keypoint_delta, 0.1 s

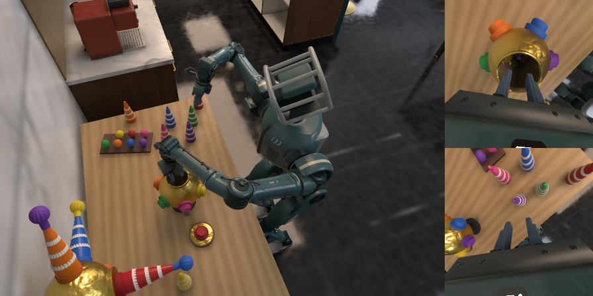R -128 1063 1040, -24 97 -7, 29 14 95, 29. L -199 1098 654, 0 100 0, 84 0 55, 30. Base. Camera 1334, -1 81 59, 100 1 0

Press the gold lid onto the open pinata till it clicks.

R500500500 L515475471523497539466501492 B500500500
